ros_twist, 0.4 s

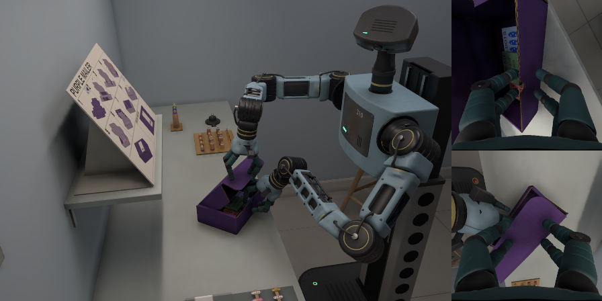R 483 -4 948, 14 0 -99, 99 1 14, 49, tips 19 -33 131, 19 32 131, -19 32 131, -19 -32 131. L 441 -19 818, 47 -38 -80, -62 49 -61, 25, tips 19 21 131, 19 -20 131, -19 -21 131, -19 20 131. Base. Camera 665 1026 1620, -11 -87 -49, -99 15 -4

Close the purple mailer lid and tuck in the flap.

right_twist: {linear: {x: 0.000, y: 0.000, z: 0.000}, angular: {x: 0.00, y: 0.00, z: 0.00}}
right_gripper: {position: 0.049}
right_thumb: {thumb_x: 0.000, thumb_y: 0.000, thumb_z: 0.000}
right_index: {index_x: 0.000, index_y: 0.000, index_z: 0.000}
right_middle: {middle_x: 0.000, middle_y: 0.000, middle_z: 0.000}
right_ring: {ring_x: 0.000, ring_y: 0.000, ring_z: 0.000}
left_twist: {linear: {x: 0.000, y: 0.000, z: 0.000}, angular: {x: 0.00, y: 0.00, z: 0.00}}
left_gripper: {position: 0.012}
left_thumb: {thumb_x: 0.000, thumb_y: -0.021, thumb_z: 0.000}
left_index: {index_x: 0.000, index_y: 0.020, index_z: 0.000}
left_middle: {middle_x: 0.000, middle_y: 0.018, middle_z: -0.001}
left_ring: {ring_x: 0.000, ring_y: -0.017, ring_z: 0.000}
cmd_vel: {linear: {x: 0.000, y: 0.000}, angular: {z: 0.000}}
